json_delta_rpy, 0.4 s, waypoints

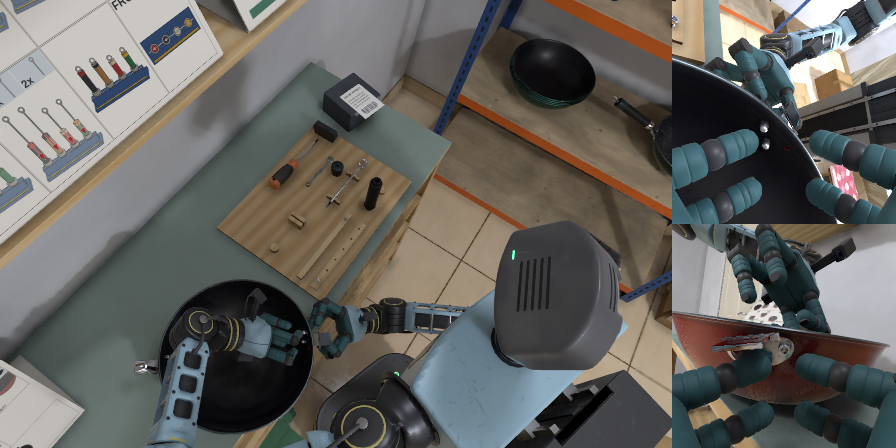R 304 159 57, 31 90 31, 92 -37 16, 14, tips 19 -15 109, 19 15 109, -19 15 110, -19 -15 109. L 298 195 105, -43 -73 -54, -73 -7 68, 30, tips 19 23 109, 19 -23 109, -19 -23 109, -19 23 109. Base. Camera 105 348 1090, 32 -34 -88, -60 -80 9

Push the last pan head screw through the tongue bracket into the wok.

{"right": {"position": {"x": -0.4, "y": -0.7, "z": -0.3}, "thumb": {"thumb_x": 0.0, "thumb_y": -0.1, "thumb_z": 0.0}, "index": {"index_x": 0.0, "index_y": 0.3, "index_z": 0.0}, "middle": {"middle_x": 0.0, "middle_y": 0.0, "middle_z": -0.1}, "ring": {"ring_x": 0.0, "ring_y": -0.4, "ring_z": 0.3}}, "left": {"position": {"x": -9.1, "y": -15.6, "z": 59.3}, "rotation": {"roll": 23.2, "pitch": 15.1, "yaw": 21.3}, "grip": 0.26, "thumb": {"thumb_x": 0.0, "thumb_y": 0.0, "thumb_z": -0.1}, "index": {"index_x": 0.0, "index_y": -0.1, "index_z": -0.1}, "middle": {"middle_x": 0.0, "middle_y": -0.2, "middle_z": -0.2}, "ring": {"ring_x": 0.0, "ring_y": 0.2, "ring_z": -0.2}}, "base": {"forward": 0.0, "left": -0.1, "turn_left": 0.0}}
